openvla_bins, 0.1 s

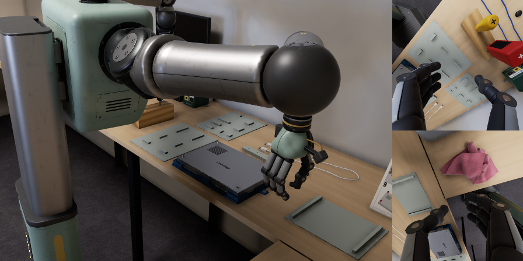R 210 126 927, -2 91 42, -87 19 -46, 36, tips 0 -28 145, 23 26 146, 0 26 147, -23 26 147. L -120 -226 1671, -2 91 41, 7 -41 91, 66, tips 0 43 145, 23 -41 147, 0 -41 147, -23 -41 146. Base. Camera 1532, 2 -91 -42

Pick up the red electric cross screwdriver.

128 128 128 128 128 128 71 128 128 128 128 128 128 128 128 128 128 128 128 120 119 142 129 104 117 134 128 128 128 128 128 128 128 128 128 128 128 128 128 128 128
